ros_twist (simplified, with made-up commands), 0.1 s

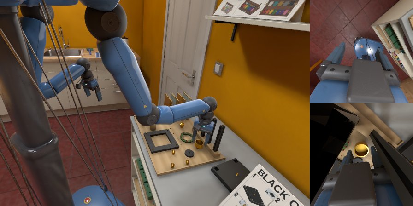R 483 -434 65, 0 0 -100, 19 -98 0, 56. L 302 239 157, 21 2 -98, 10 -99 0, 94. Base. Camera -258 -640 671, 72 51 -48, 60 -79 6

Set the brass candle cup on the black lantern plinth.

right_twist: {linear: {x: -0.004, y: 0.001, z: -0.075}, angular: {x: 0.00, y: 0.00, z: 0.00}}
right_gripper: {position: 0.056}
left_twist: {linear: {x: 0.000, y: 0.000, z: 0.000}, angular: {x: 0.00, y: 0.00, z: 0.00}}
left_gripper: {position: 0.094}
cmd_vel: {linear: {x: 0.000, y: 0.000}, angular: {z: 0.00}}
